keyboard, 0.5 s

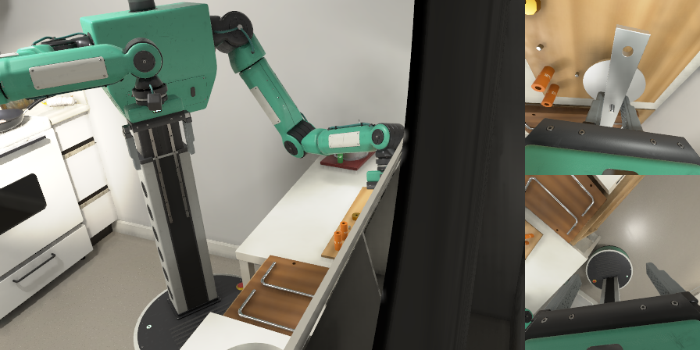R -251 354 878, 0 100 0, -88 0 -48, 110. L 268 634 991, -6 91 -41, 89 -13 -43, 28. Base. Camera 724, -5 43 90, 99 11 0

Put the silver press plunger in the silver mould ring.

L> r11 w8 x28
